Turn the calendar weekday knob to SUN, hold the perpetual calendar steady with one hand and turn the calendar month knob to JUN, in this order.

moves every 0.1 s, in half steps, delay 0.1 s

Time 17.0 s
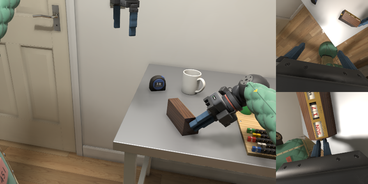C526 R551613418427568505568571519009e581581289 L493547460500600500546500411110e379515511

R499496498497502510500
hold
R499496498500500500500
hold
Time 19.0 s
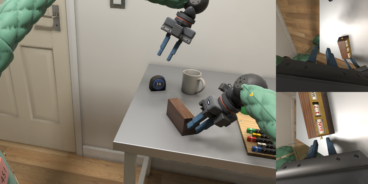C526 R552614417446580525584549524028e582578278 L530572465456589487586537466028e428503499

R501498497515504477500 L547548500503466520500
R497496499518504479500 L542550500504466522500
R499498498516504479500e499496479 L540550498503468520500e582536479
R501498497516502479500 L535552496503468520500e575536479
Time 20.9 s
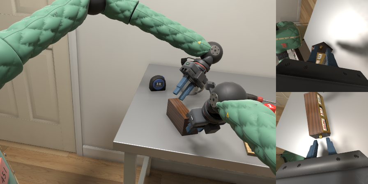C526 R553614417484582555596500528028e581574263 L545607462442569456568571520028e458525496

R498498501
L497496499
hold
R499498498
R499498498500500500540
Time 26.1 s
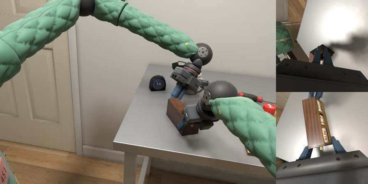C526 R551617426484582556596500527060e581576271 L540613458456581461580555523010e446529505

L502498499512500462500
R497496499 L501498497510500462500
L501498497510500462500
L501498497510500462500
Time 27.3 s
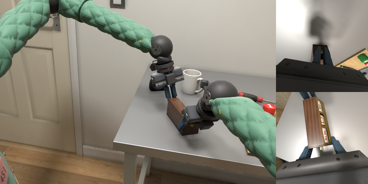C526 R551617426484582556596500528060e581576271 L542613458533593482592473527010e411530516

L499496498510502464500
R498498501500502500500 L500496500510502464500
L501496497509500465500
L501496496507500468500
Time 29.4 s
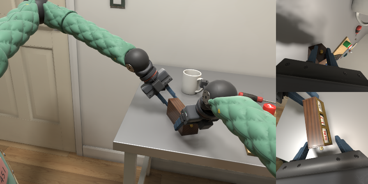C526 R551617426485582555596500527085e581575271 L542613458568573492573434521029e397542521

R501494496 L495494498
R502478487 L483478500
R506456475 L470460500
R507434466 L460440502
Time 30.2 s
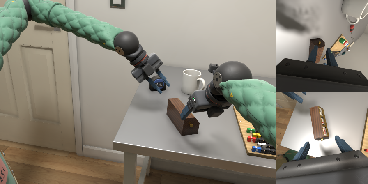C526 R553599417485582555596500527085e581568264 L531597459568573492572434521029e384540520

R505426479 L477428502
R503442484 L483442500
R502454489 L489456498
R502472493 L493474498
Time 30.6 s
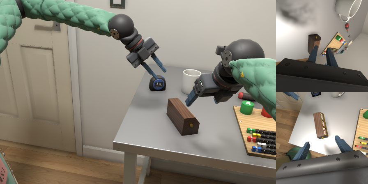C526 R554586414485582555596500527085e580562260 L527584460568573492573434521029e377538519

Re500494506 L497488499
L499496498
hold
hold
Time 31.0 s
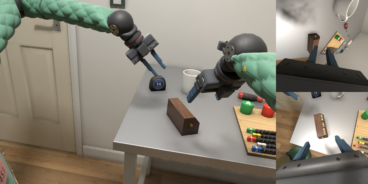C526 R554583413485582555596500527085e579559260 L527582460568573492573434521029e376538519

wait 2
R499500496
hold
R501498496
hold
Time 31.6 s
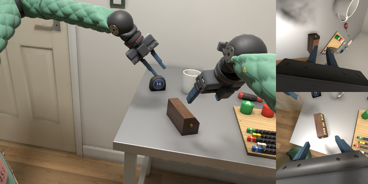C526 R554584413485582555596500527085e579559260 L527582460568573492573434521029e376538519

hold
hold
hold
hold
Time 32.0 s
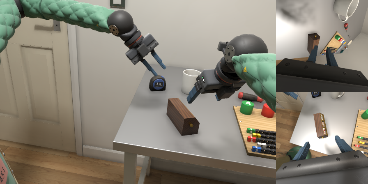C526 R555584413485582555596500527085e579559259 L527582460568573492573434521029e376538519

hold
hold
hold
hold
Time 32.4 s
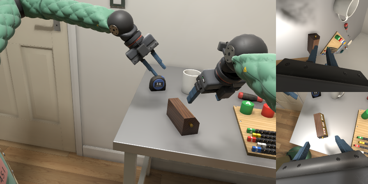C526 R555584413485582555596500527085e579559259 L527582460568573492573434521029e376538519

done
